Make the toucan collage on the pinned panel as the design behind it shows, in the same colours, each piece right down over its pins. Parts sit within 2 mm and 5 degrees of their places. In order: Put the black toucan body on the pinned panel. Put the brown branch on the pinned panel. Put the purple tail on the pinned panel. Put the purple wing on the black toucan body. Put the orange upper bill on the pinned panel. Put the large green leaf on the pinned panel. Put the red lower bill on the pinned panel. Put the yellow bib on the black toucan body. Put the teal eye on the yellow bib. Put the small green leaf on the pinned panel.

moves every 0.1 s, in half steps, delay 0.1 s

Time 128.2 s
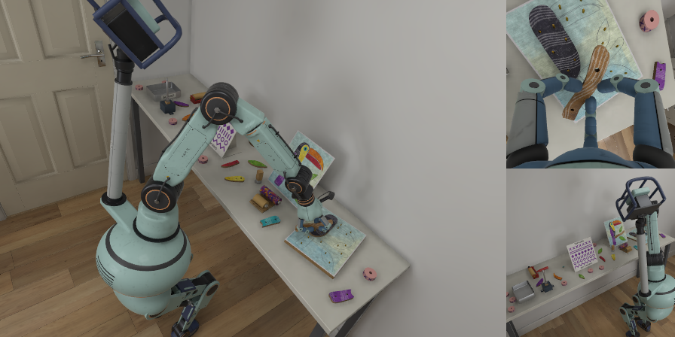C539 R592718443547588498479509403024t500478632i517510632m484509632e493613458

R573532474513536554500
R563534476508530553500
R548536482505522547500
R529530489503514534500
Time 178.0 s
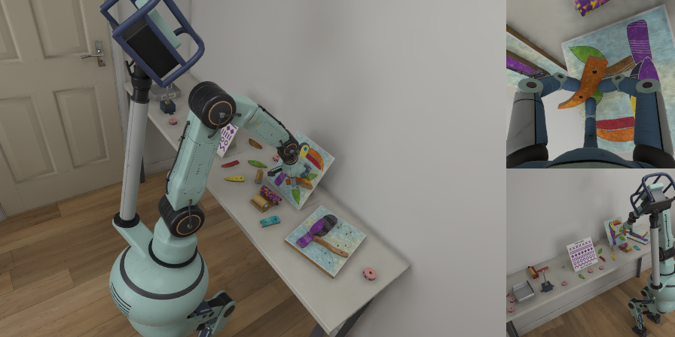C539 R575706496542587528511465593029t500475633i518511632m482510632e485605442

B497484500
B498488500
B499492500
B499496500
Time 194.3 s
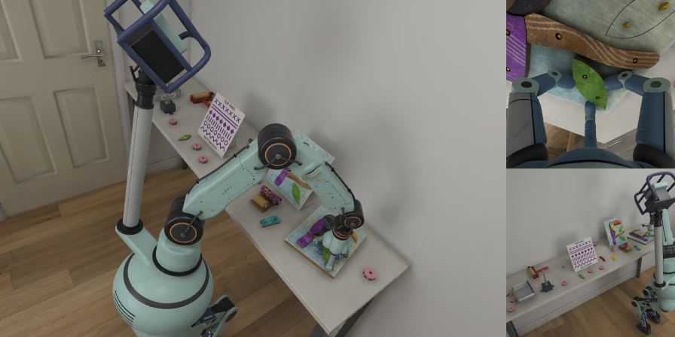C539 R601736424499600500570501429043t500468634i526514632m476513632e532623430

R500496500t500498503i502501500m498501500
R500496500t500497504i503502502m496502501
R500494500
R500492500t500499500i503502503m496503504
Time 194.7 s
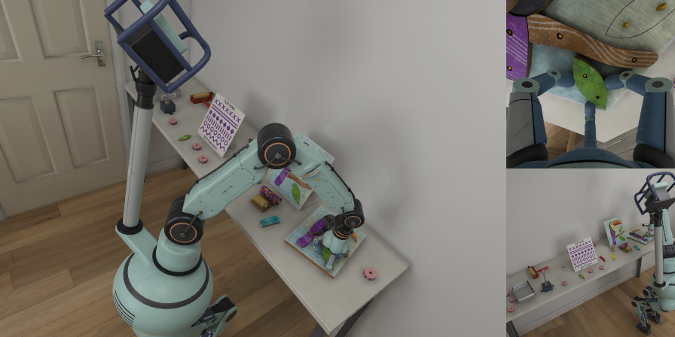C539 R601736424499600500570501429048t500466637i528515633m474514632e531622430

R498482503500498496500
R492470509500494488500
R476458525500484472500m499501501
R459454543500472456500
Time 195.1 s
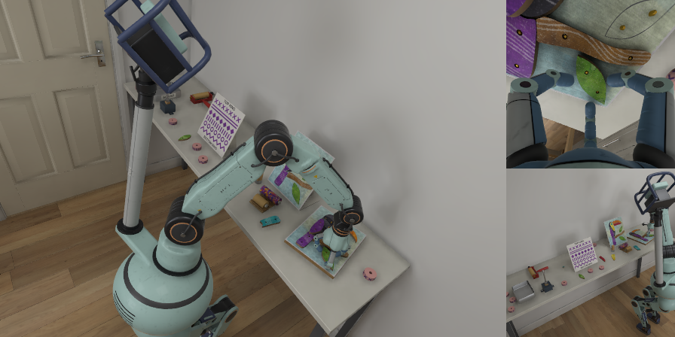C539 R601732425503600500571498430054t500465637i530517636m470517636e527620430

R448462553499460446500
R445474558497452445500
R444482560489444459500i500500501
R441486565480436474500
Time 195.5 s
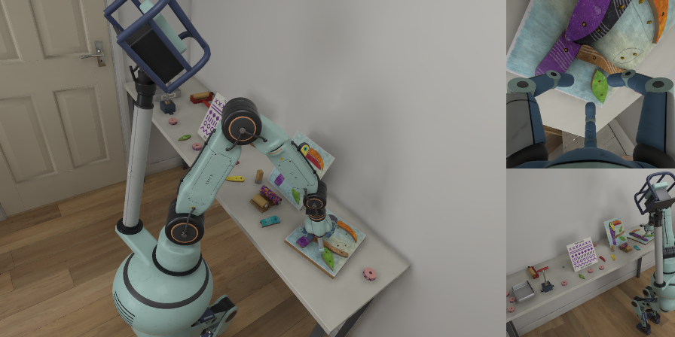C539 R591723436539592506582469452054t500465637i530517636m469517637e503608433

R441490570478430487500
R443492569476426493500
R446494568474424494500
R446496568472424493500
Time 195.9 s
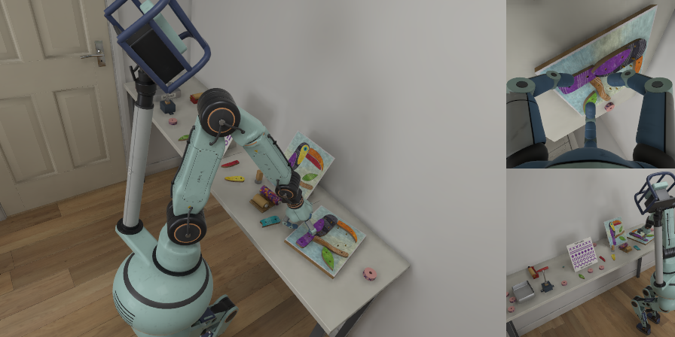C539 R578721451547587514588453504054t500465637i531517637m469517637e489604433

R446496564472424493500
R449496563473422491500
R449498563474424489500
R449498563475424488500
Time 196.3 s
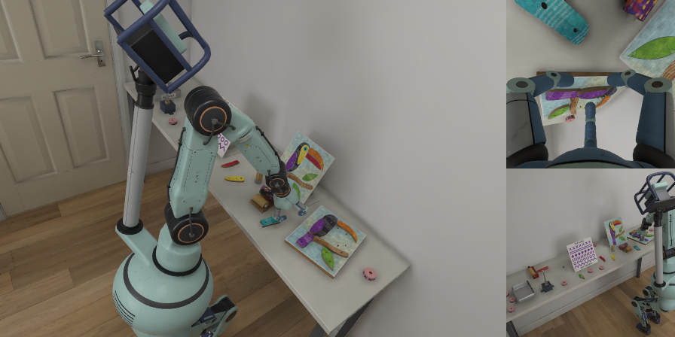C539 R567720465543588521565454561054t500465637i531517637m469517637e483603431

R450498561475422488500
R451498559475422488500
R451500559476422486500
R450500561477422484500
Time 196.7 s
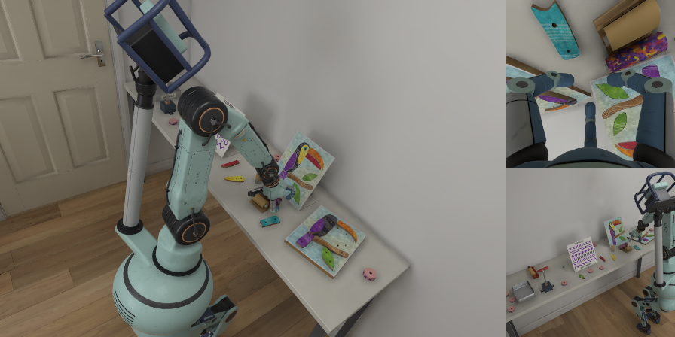C539 R556720478538588527514466593054t500465637i531517637m469517637e480602428

R450500561478422482500
R450500561479420481500
R451500559482420480500
R451500559483422478500
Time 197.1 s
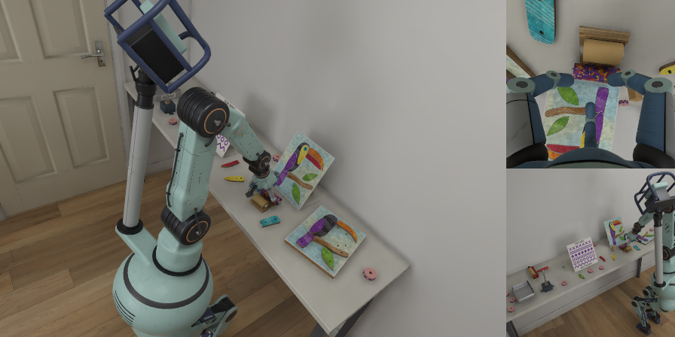C539 R545720491533589532454485587054t500465637i531517637m469517637e481602427

R447502562484422476500
R446502564484422476500
R448502565484422476500
R449504563485422475500
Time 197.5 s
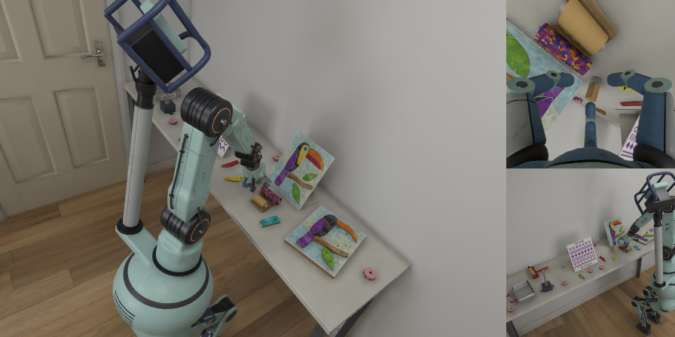C539 R534720504528588538412508547054t500465637i531517637m469517637e483603429

R446504564486424476500
R444504564489426475500
R442508568489426475500
R441512570489426475500
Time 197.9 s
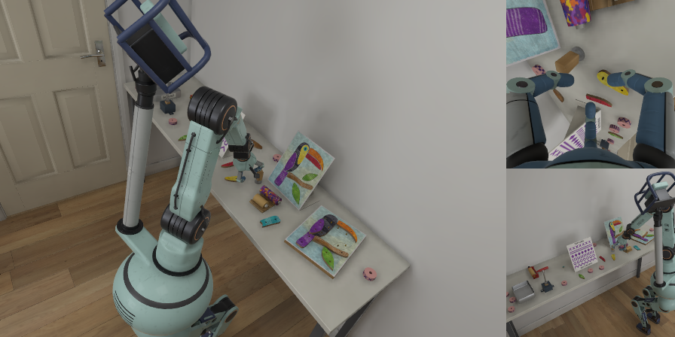C539 R522720518522588543405529490054t500465637i531517637m469517637e487604434

R441514572485428478500
R443518573480432483500
R447524571466438491500
R453528565451448501500
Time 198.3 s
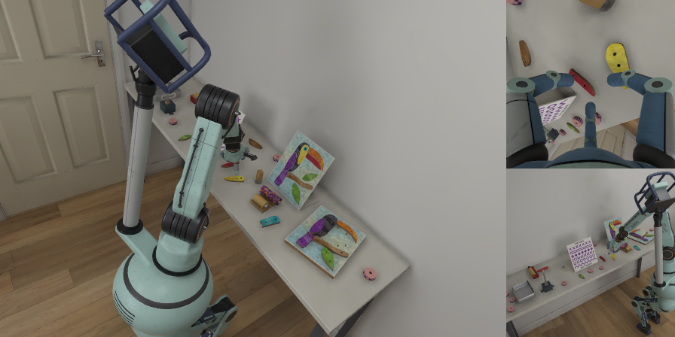C539 R509723534514590542431539439054t500465637i531517637m469517637e489607446

R460532553448460506500
R470532540453470509500
R480528526467480509500
R490520513483490506500
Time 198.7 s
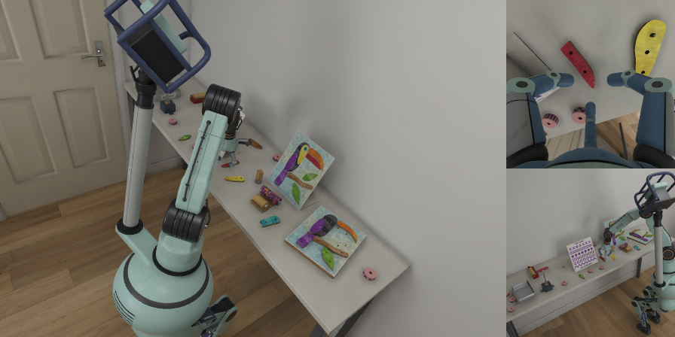C539 R499730545502600508455508411054t500465637i531517637m469517637e491618469

R498512503492496502500
hold
hold
hold
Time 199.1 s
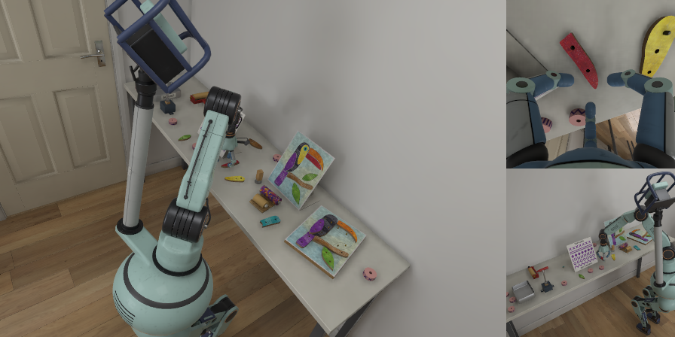C539 R498733546500600500459500409054t500465637i531517637m469517637e491622475

hold
R502508501t500504496i492496496m508496496
R502516501t500505496i491495496m509495496
R502520501i496498497m503498497
R502520501i497498499m503498499
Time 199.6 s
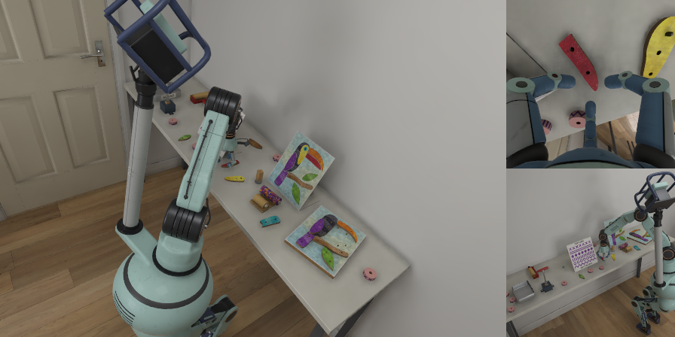C539 R498735546500600500459500409043t500468634i525514634m475514634e491623475

R502516501
R500514500t500501500
R500510500t500499501i498499499m502499499
R500508500t500501499i495497497m504498497
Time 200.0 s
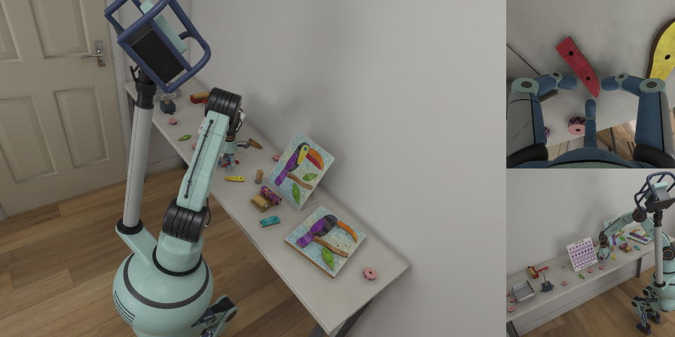C539 R498738547500600500459500409039t500470633i522513633m477513633e492624477

Rt500502500i500500499m501500500
Rt500504498i498499499m502499499
Rt500504500i502502501m498501501
Ri502501501
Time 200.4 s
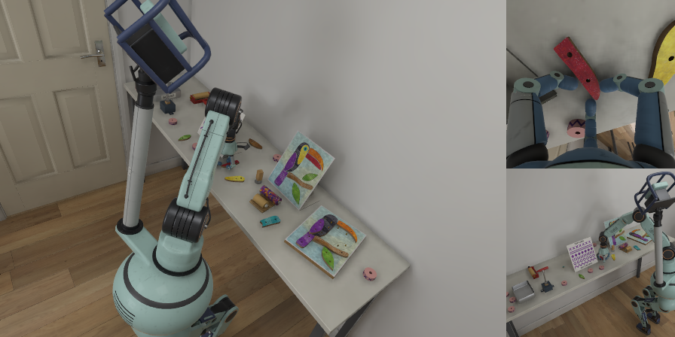C539 R498740547500600500459500409034t500472632i520511631m480512632e492625477

Rt500505501i497498501m503498501
Rt500505501m503498501
Rt500505500m504498500
Rt500504500i496498500m504498500
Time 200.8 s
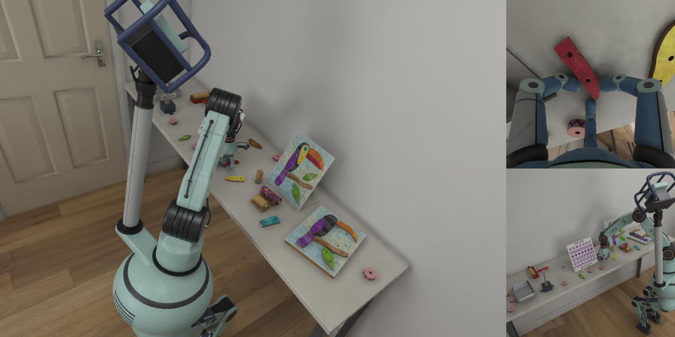C539 R498740547500600500459500409028t500478633i518511632m481511633e492625477

Rt500504500i499500500m504498500
Rt500500499i498499499m502499499
Rt500501497i495497496m504498496
Ri494496496m504499497
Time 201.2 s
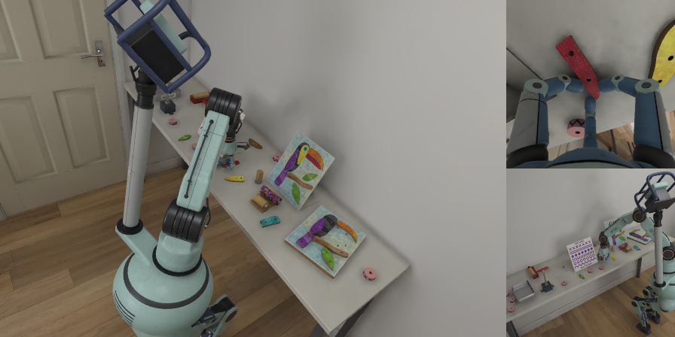C539 R498740547500600500459500409024t500480633i518510633m483509633e492625477

R501498498m503500498
R504484498505502499500t500502499i495497497
R506464494514506496500
R514444485532516493500
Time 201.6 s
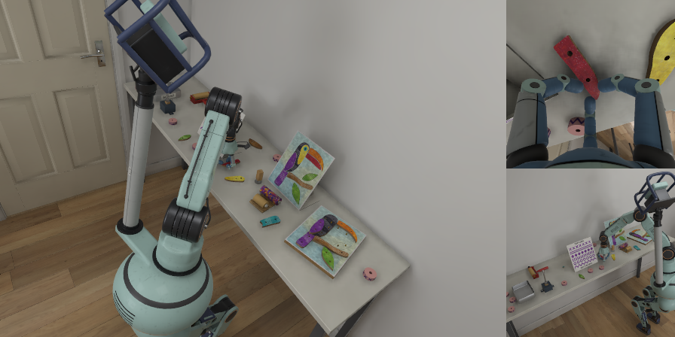C539 R499737546501600503458503409024t500480632i518510633m483508632e492624476

R526432476549526492500
R537426464560538493500
R549430457557546498500
R559436451538554506500
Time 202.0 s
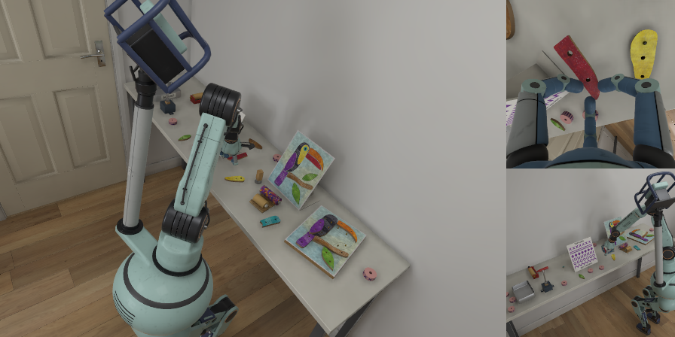C539 R506722541510592538439536429024t500480632i518510633m483508632e490610455

R568444447521562515500
R577456443513568521500
R580470443509570524500
R580478443509572524500
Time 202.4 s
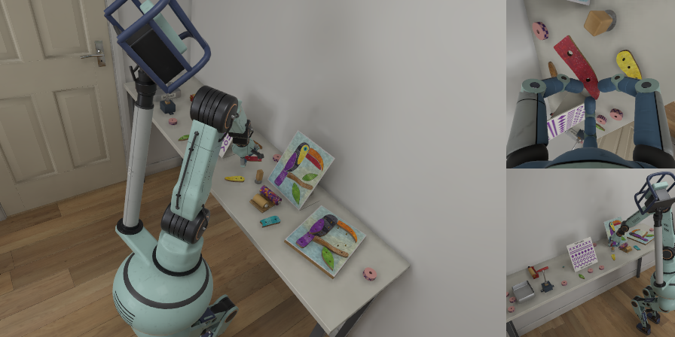C539 R522711529520586546411535472024t500480632i518510633m483508632e487604436

R580484443511574525500t500501500i494497496m503501499
R577490443514574524500
R576494445515574522500
R576496445515574522500
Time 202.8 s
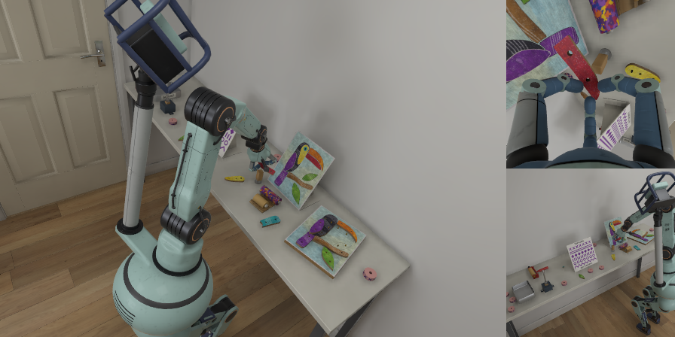C539 R539708517527587542405517527024t500480632i518510632m483508632e485603431

R576496445516576524500
R575498447517576522500
R575500447520576521500
R574500446521576519500
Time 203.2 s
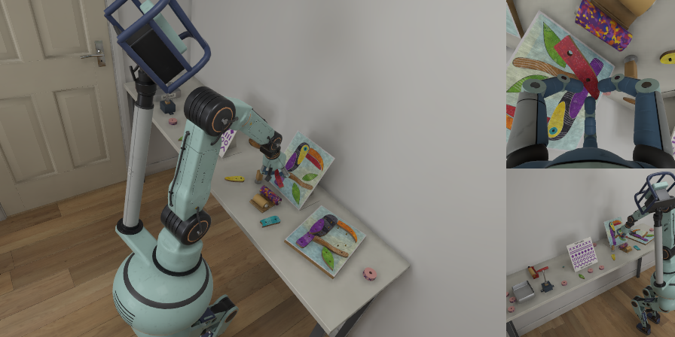C539 R556707505534587536434494575024t500480632i518510632m483508632e485603431

R575500444521578519500
R574502446522576518500
R574502446525576517500
R575502444526576515500
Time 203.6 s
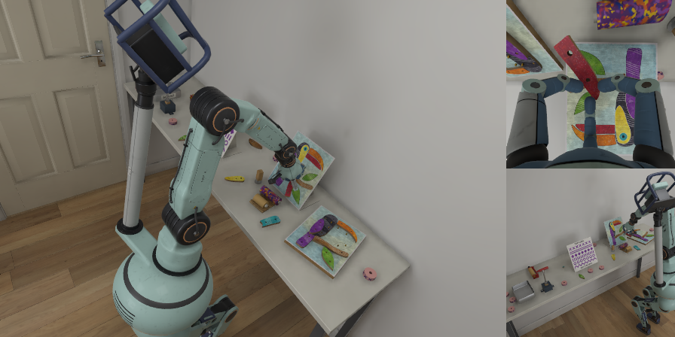C539 R572707493539587530488472595024t500480632i518510632m483508632e488604433

R575500444527574513500i494496496m503502499
R575502444527574513500
R577504443527574513500i494498497m503499498
R578508442528572512500
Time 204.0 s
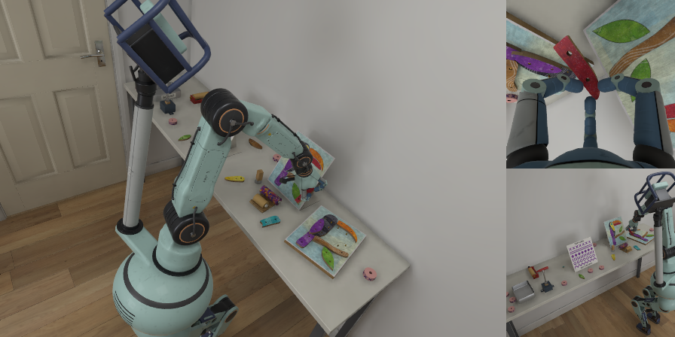C539 R589708481544586524544456578024t500480632i518509632m484509632e494606436

R578510442529570510500
R581512441530570508500
R581518441527568509500t500502499
R581528441522564513500
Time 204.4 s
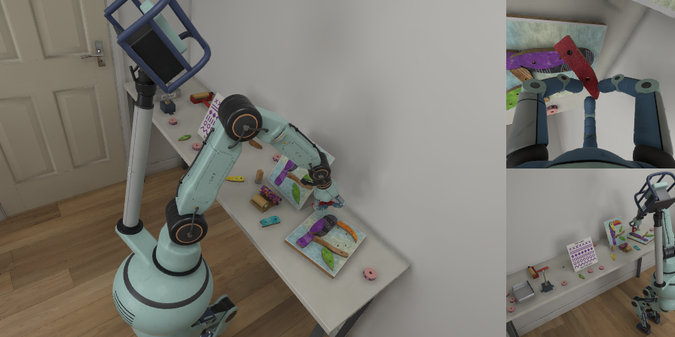C539 R607710468548586519579448534023t500480632i518510632m484508631e504609438

R583538442516562524500
R572544452506552541500i496497498m502500499
R563548460498544555500
R548550470493534556500
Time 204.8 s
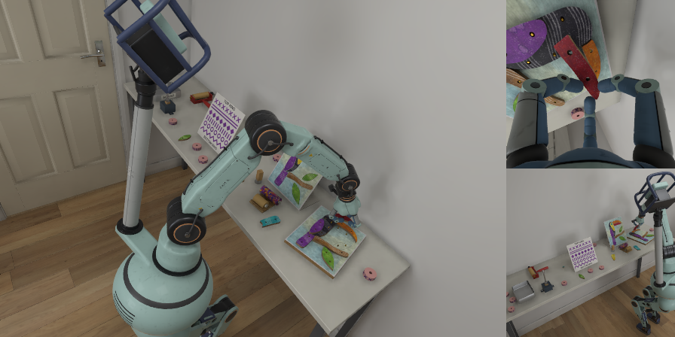C539 R623719456531595508595469491023t500480632i518510632m484508631e523619438

R534548478492524549500t500501499i496498498m501501500
R519536488493514531500
R507522495496506514500
R502510501499502506500
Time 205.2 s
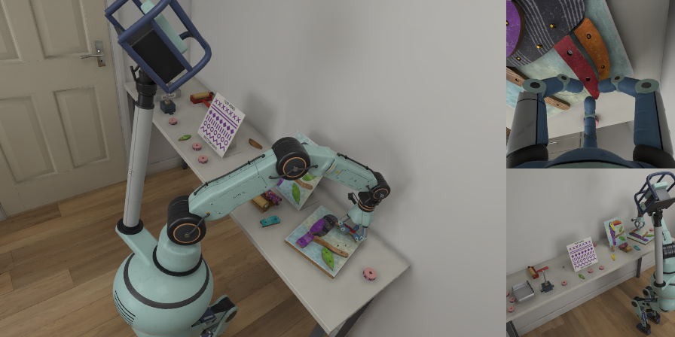C539 R629729452502600500597499477023t500480632i518510633m484508631e545638439

hold
hold
hold
hold
hold
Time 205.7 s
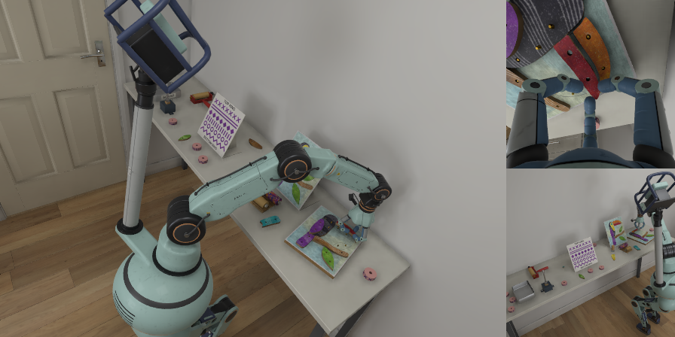C539 R629729452500600500597500476023t500480632i518510633m484508631e547641439

R500500500501500498500
R500504500502500497500
R499506502503498495500
R499506502503498495500
R498506499502498497500
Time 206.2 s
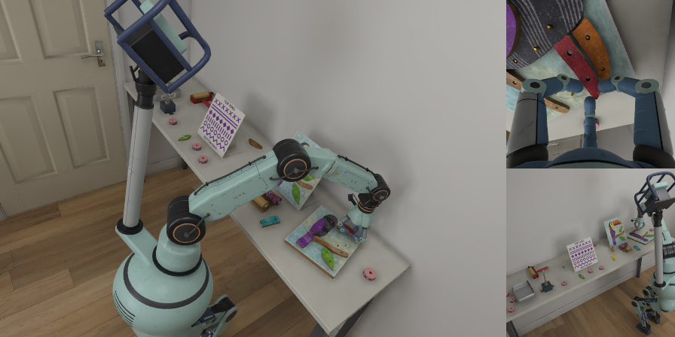C539 R629730452502600501597498477023t500480632i518510633m484508631e546640439

R500508500
R502510501
R502510501
R500510500
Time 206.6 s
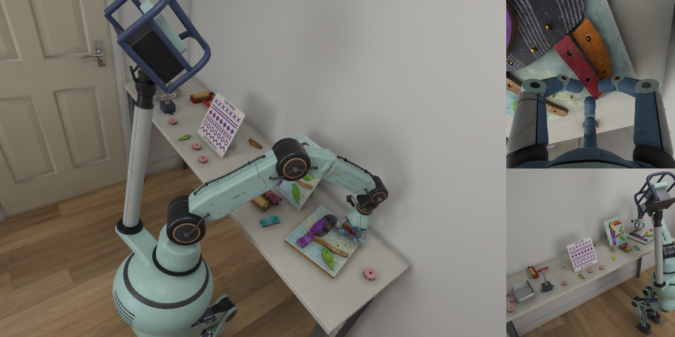C539 R629732452504600502597497478023t500480632i518510633m484508631e546639439

R500510500
R500510500
hold
hold
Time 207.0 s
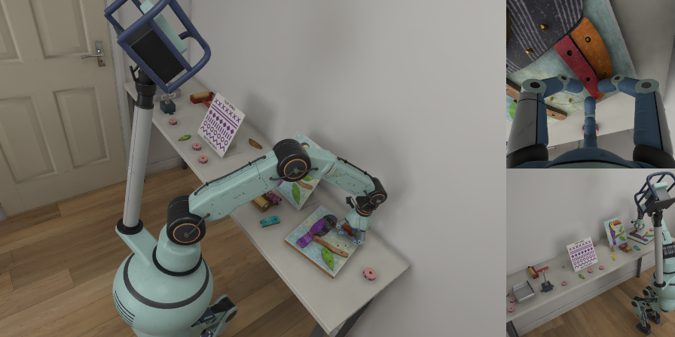C539 R629734452504600502597497478023t500480632i518510633m484508631e546640439

R500500500
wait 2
Rt500500499i498499499m500501500
Rt500495501i502501500m496504501
R500498500t500491501i508504500m491507501
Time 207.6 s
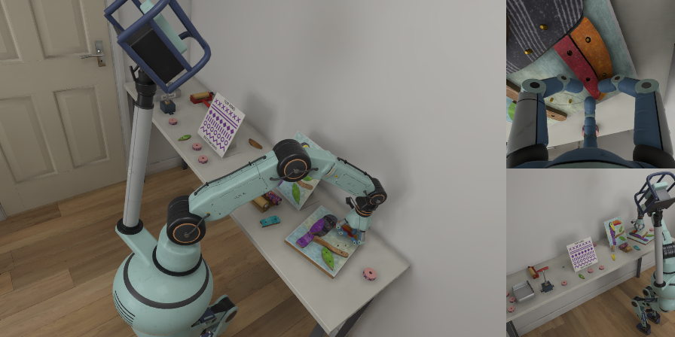C539 R629734452504600502597497478024t500479632i518510633m484508631e546640439

R500496500t500490501i510505500m490507501
R500496500
R498492499
R495480501500500496500
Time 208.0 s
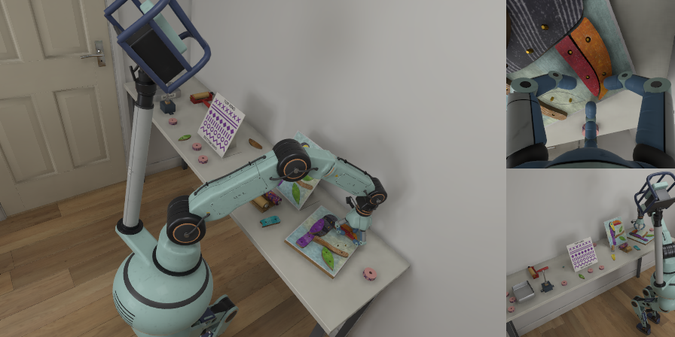C539 R629733452504600502597497478045t500469633i526515632m474516633e546640439

R488466505503500488500m499500500
R468452511507496469500
R442446519512494452500
R413454521515490444500
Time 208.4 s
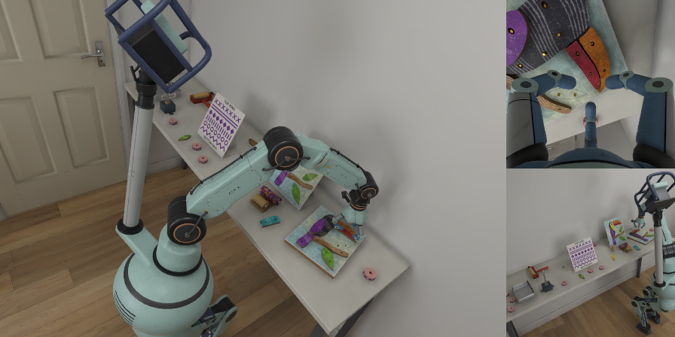C539 R625725454520598506596481479047t500468633i527515632m473516633e538630439

R394470519511488446500
R385486518505486468500
R384496525499484490500
R386500535497482501500
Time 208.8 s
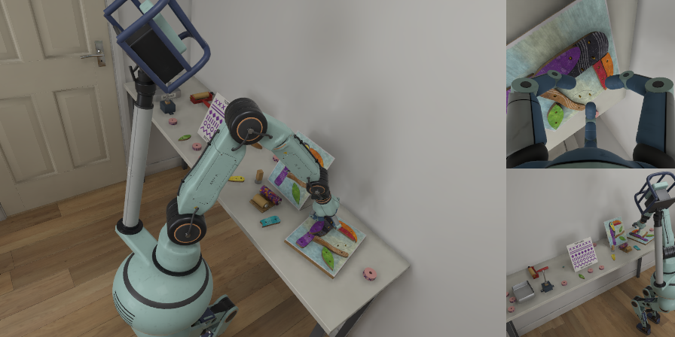C539 R603719459549586516587453485047t500468633i527515632m473516633e509610437

R386502544498478503500
R387502550497478505500
R391502555499476506500
R394502558499476506500
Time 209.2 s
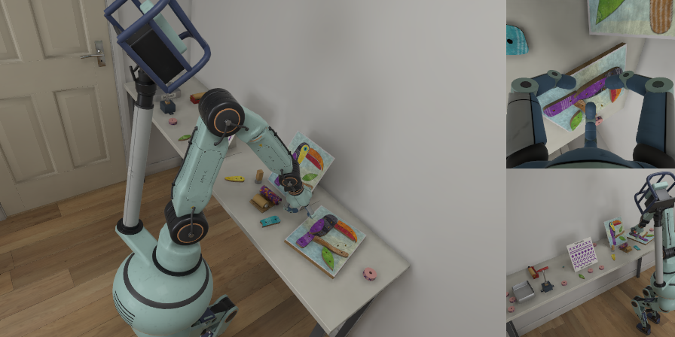C539 R578719468545587522589454500047t500468633i527515632m473516633e492605434

R395502561499474506500
R398502563500474507500
R398500568500474507500
R400500571499476509500
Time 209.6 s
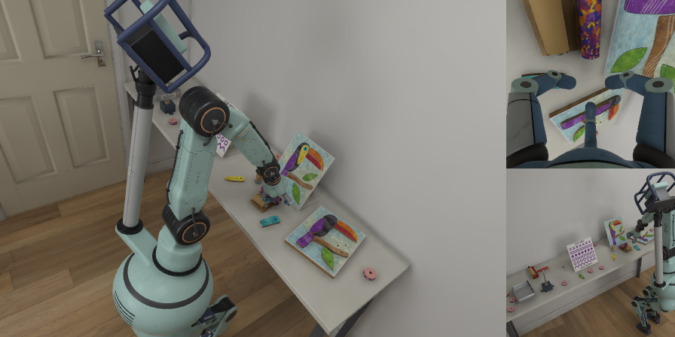C539 R555719481538588529588456517047t500468633i527515632m473516633e481603429

R402500572498476511500
R405502579502476508500
R408502585505476507500
R419506591505478507500
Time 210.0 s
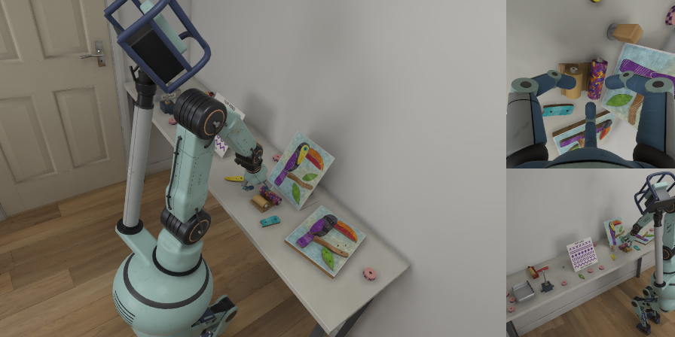C539 R534719497528589536586460532047t500468633i527515632m473516633e480602424

R426514598500480507500
R441532593479484516500
R455548580457486526500
R466554561452490527500
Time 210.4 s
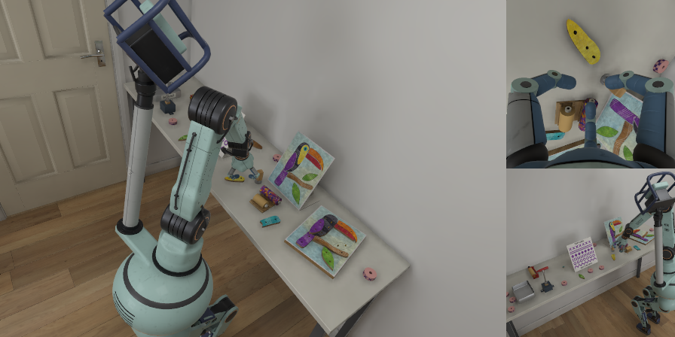C539 R519723516516594530584471547047t500468633i527515632m473516633e487604434

R475550539454494524500
R484536519469496514500
R493524508484498507500
R497512501495500504500
